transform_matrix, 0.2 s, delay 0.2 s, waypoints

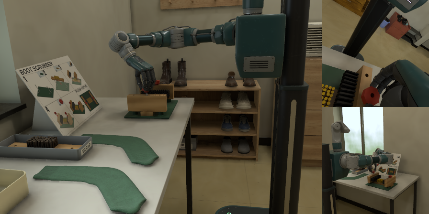R 481 -18 897, -2 -3 -100, -97 26 1, 26, tips 14 24 124, 21 66 126, 4 63 125, -12 59 122, -27 61 110. Base. Camera 122 1235 1176, 22 -94 -27, -97 -22 -5
matrix: -0.261 -0.965 -0.023 0.481 -0.965 0.262 -0.032 -0.018 0.037 0.014 -0.999 0.897; gripper: 0.026; thumb: 0.014 0.024 0.124; index: 0.021 0.066 0.126; middle: 0.004 0.063 0.125; ring: -0.012 0.059 0.122; little: -0.027 0.061 0.110
base: 0.000 0.000 0.000

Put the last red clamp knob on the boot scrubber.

matrix: -0.262 -0.965 -0.018 0.483 -0.965 0.262 -0.022 -0.018 0.026 0.012 -1.000 0.892; gripper: 0.011; thumb: 0.016 0.042 0.120; index: 0.020 0.051 0.121; middle: 0.005 0.060 0.124
